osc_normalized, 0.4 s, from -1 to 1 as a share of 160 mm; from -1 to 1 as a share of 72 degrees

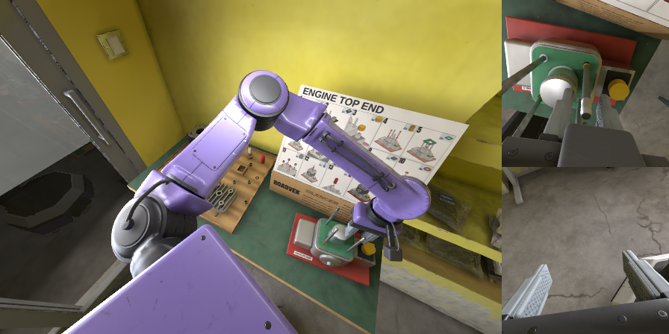R -101 -287 486, -82 0 -57, 0 100 0, 94. L 453 -5 964, 0 0 -100, 43 -90 0, 34. Base. Head 48 50. Camera 102 57 1490, 43 47 -77, 74 -68 0

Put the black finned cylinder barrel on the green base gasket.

[0.000, 0.000, 0.000, 0.000, 0.000, 0.000, -1.00, -0.003, 0.003, 0.335, 0.000, 0.000, 0.000, 0.27, 0.000, 0.000, 0.000, 0.000, 0.000]
